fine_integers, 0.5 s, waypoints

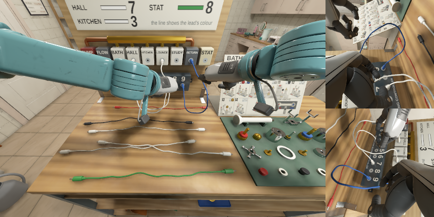R 544 -184 222, 63 -32 -71, 51 86 6, 12, tips 17 28 107, 17 66 108, 6 43 74. L 559 4 177, 68 20 -71, -39 91 -11, 12, tips 18 -28 107, 18 -66 108, 6 -44 74. Base. Head 0 41. Camera 198 0 414, 75 0 -66, 0 -100 0
54399,-18401,22162,6545,22792,-1812,1189,1727,2786,10674,1736,6607,10763,603,4342,7421,55933,424,17659,-5263,22990,668,1202,1778,-2774,10685,1754,-6590,10762,604,-4363,7396,0,0,0,9,7217

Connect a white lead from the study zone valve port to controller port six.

49633,-18439,12803,12151,20833,-4377,1216,1776,2790,10593,1717,6649,10743,596,4358,7449,49972,17508,10617,-11867,20843,3825,1217,1771,-2767,10684,1723,-6539,10751,655,-4311,7369,13,0,1,16,7214
